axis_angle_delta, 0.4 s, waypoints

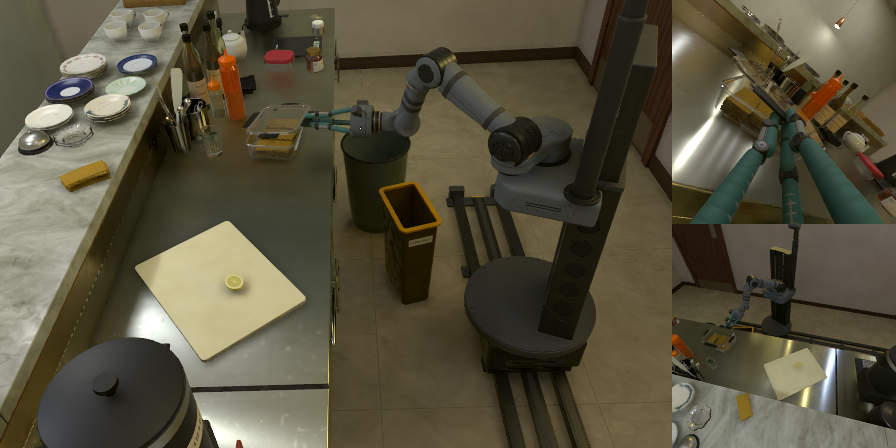R 751 62 862, 97 24 -2, 6 -15 99, 14. Base. Camera 23 1463 1807, 32 -68 -66, -92 -38 -5

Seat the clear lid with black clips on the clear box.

position: 0.3 -0.3 1.3; rotation: 0.98 0.22 0.03 7.4; gripper: 0.0
base: 0.0 0.0 0.0
